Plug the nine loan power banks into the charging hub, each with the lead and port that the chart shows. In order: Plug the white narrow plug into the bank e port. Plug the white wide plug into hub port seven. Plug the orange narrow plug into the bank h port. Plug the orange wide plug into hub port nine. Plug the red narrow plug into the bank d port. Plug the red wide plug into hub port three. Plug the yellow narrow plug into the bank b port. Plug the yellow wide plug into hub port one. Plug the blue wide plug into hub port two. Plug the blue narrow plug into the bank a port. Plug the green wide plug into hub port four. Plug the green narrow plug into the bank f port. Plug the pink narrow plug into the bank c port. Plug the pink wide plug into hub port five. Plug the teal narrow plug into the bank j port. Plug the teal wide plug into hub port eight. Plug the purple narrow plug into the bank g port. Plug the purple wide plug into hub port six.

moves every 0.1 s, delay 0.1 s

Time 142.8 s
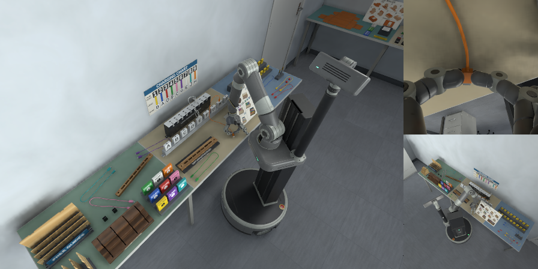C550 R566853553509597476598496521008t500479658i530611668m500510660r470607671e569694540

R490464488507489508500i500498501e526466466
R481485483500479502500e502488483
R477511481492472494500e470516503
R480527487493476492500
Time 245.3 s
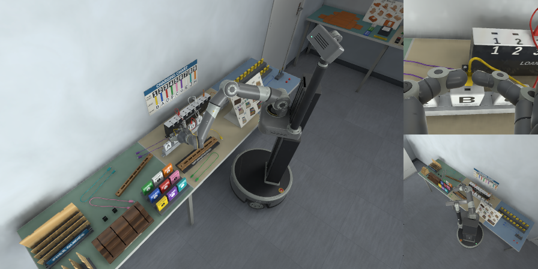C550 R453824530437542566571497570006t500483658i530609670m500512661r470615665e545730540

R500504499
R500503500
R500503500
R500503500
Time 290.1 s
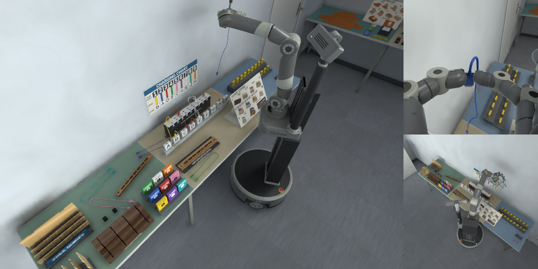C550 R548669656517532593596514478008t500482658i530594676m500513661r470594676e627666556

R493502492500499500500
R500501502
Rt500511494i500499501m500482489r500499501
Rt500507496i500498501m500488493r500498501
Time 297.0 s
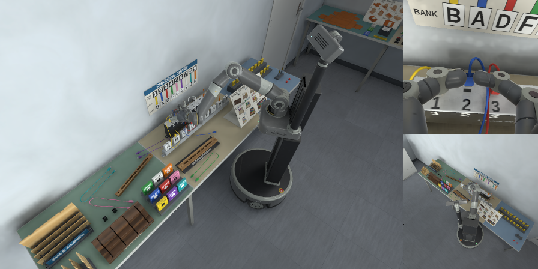C550 R448814571434542562566494575008t500482658i530620660m500513661r470620660e552716568

hold
R501504499498500503500
R502508499497500505500
R502508500
R501506500
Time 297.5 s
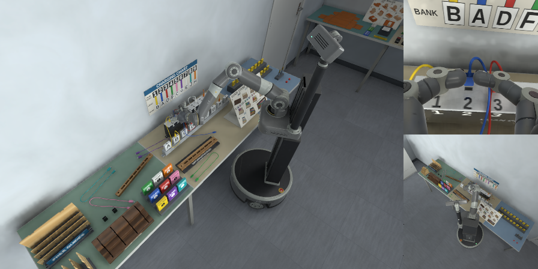C550 R449816571432541561566498575008t500482658i530624658m500513661r470624658e552716568

R501504500
R500503500
R500503500
R500504500
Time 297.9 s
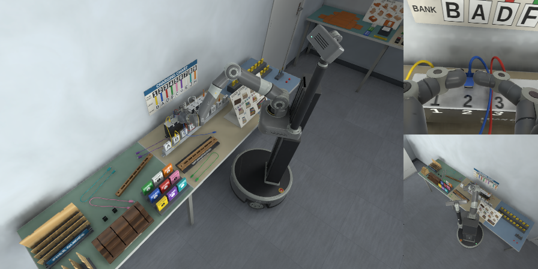C550 R449818571432541561566499575008t500482658i530623658m500513661r470624658e551718568

hold
R500504500
hold
hold
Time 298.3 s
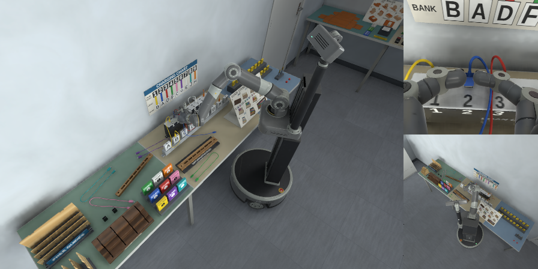C550 R449818571432541561566499575008t500482658i530623658m500513661r470624658e551718568

hold
R500502500495500494500t500504498m500495497
R500501501490501488500t500507497i500496503m500490495r500496503
R499500502488501486500t500510495i500493506m500484491r500493506
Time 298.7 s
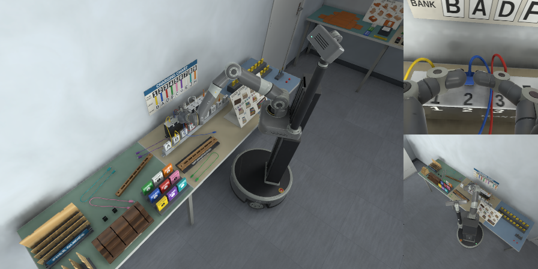C550 R449819571435548559566498575008t500482658i530623658m500513661r470624658e552717569

R499500501487501486500t500513493i500492506m500480488r500492506e508495519
R499500501487501486500t500514492i500492506m500478486r500492506
R499500501488501486500t500513493i500492506m500480488r500492506
R499500501488501486500t500514491i500492505m500478486r500492505
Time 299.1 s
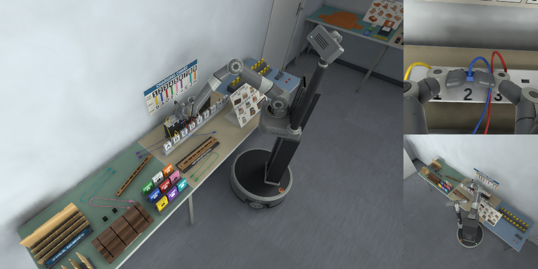C550 R449819571448570549567498574008t500482659i530614665m500513661r470614665e555714576

R499501501488501487500t500515491i500492505r500492505
R499503501493501492500i500492505r500492505
R500506501t500514492i500492505m500479487r500492505
R500508500501500498500t500515491i500492504m500477485r500492505
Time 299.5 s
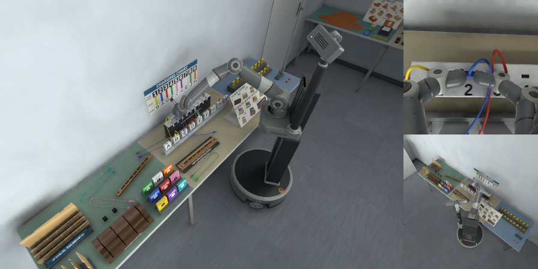C550 R449819571460583539568498573008t500482659i530605671m500513661r470605671e556717582

R500510501r500494503
R500511501502500499500
R500512501502500499500i500496502m500477486
R499511502r500497501
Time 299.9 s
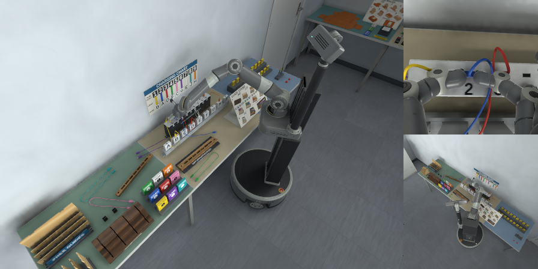C550 R449821570461583541568495573008t500482658i530598675m500513661r470599675e555718581

R500512502
hold
hold
hold
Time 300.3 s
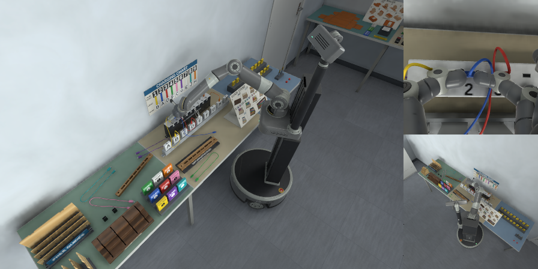C550 R449821570462583541568495573008t500482658i530595677m500514661r470599674e554719580

R500506502
R500501502
R500499502
R500498502
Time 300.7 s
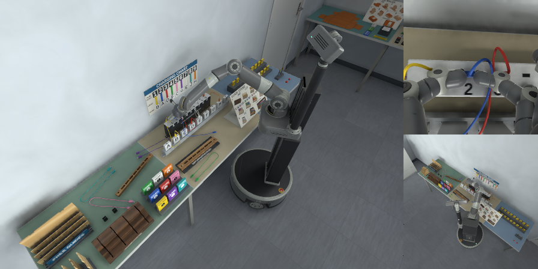C550 R449821571462583541568495573008t500482658i530595677m500514661r470598675e554718580

hold
R499498501
hold
hold
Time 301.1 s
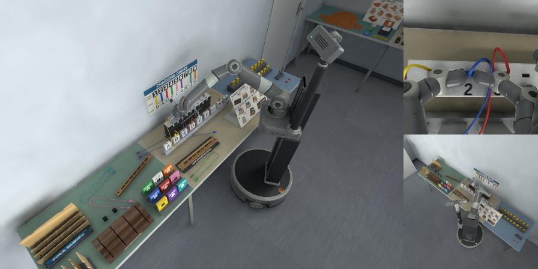C550 R449820571462583541568495573008t500482659i530595677m500513661r470597675e554718580

hold
Rt500516491m500476485r500498501
R500500501t500513492i500505498m500480487r500502499
Rt500506496i500516491m500491493r500511494
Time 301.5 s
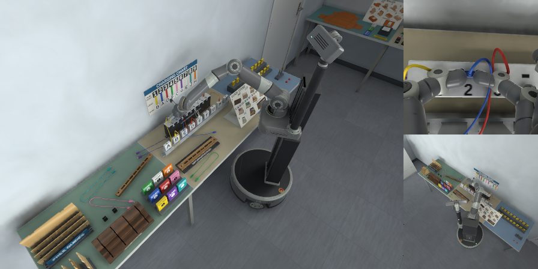C550 R449820571462583541568495573008t500482659i530595677m500513662r470597675e554718580

Rt500499499i500517490m500502498r500523486
R500499501t500497499i500522485m500505498r500521487
R500497500t500496499m500506499r500517487
R500497499i500513490m500505500r500509492
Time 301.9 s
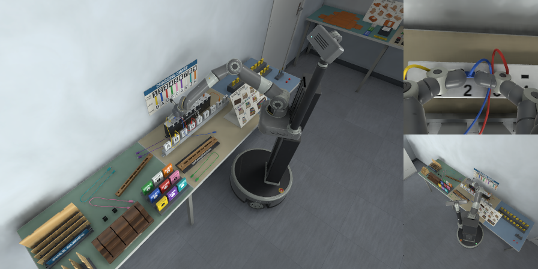C550 R449820571462583541568495573011t500481658i530615664m500516660r470618663e555718580

Rt500497500
hold
Rm500500501
R502498499t500494500m500504500e500501503
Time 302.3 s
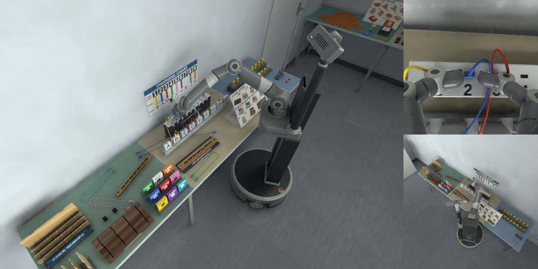C550 R449819571462583541568495573017t500479657i530625657m500519660r470624657e555717580

R508491492501498499500t500490500m500506500
R516482484502494499500t500489500
R526473476504492499500t500495500
R536470473504491498500t500500501
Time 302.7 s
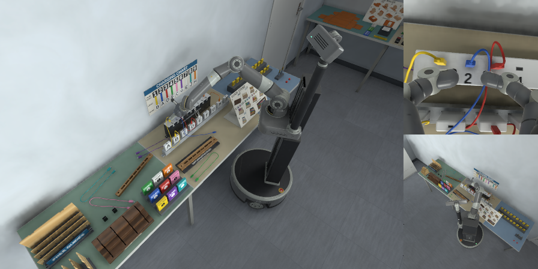C550 R454814566460582541563492577031t500470657i530625657m500524660r470625657e557713581

R544471475500494495500
R551474480496497492500t500502500e530467504
R555479485494499489500t500502500e530472508
R557485489495500486500e527477506
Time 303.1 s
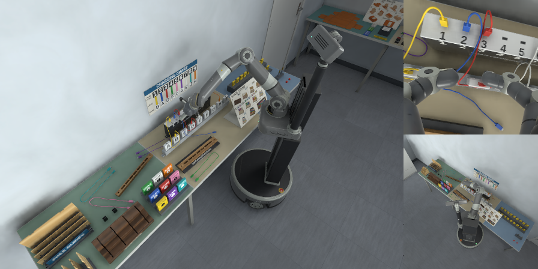C550 R474802556463585537556489582030t500472658i530625657m500525660r470625657e569697579

R558496492502497483500e518484498
R558506495509493481500e508490491
R555518499514488481500e499497490
R551528504515482483500e493503494
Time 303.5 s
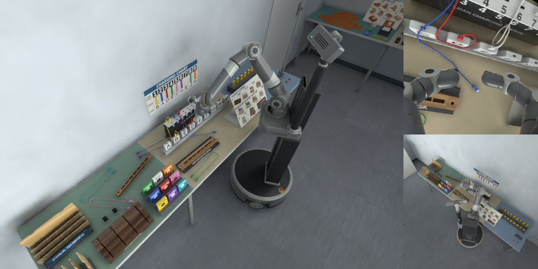C550 R499801553480589540545472585029t500473658i530625657m500525660r470625657e579689579

R547538508511479483500e491509503
R542544510506479484500e489514513
R536549511498484485500e489520525
R530551511490490486500e491526538
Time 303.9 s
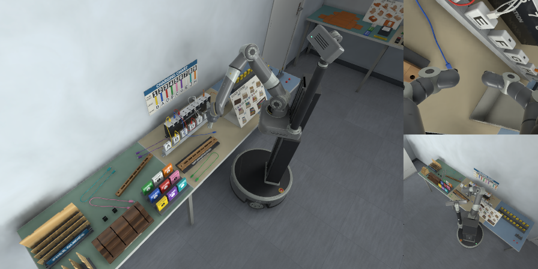C550 R519818556487587547508454588029t500473658i530625657m500525660r470625657e576692580

R523553511482495490500e498533553
R516553509476498495500e507539565
R509545507476501502500e517538564
R504534505478503506500
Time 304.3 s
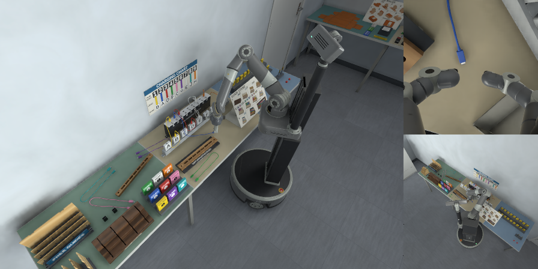C550 R528842560495598521497479598029t500473658i530625657m500525660r470625657e574706601

R502518502486503506500
hold
R499500499
R499500499500500500500
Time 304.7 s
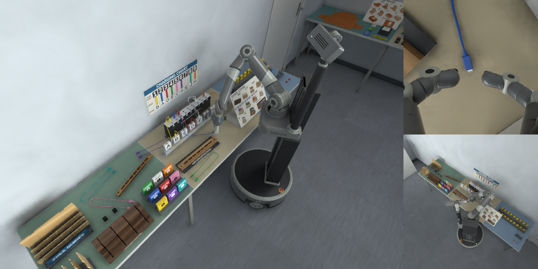C550 R529849560489599505501495600029t500473658i530625657m500525660r470625657e581715616

R500500501
hold
R500501500
R500505500t500501499i500499501m500497499r500499502
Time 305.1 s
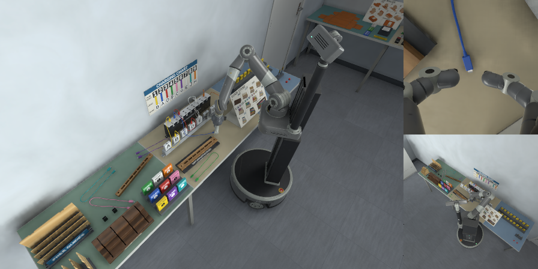C550 R529849560490599505501495600029t500473658i530625657m500525660r470625657e581715616

R500510501t500502500i500499500m500498500r500500501
R500512501500501500500t500502499i500499501m500496498r500498502
R500512500t500505498i500495504m500493497r500494505
R500511500t500500501i500501499m500501501r500501499
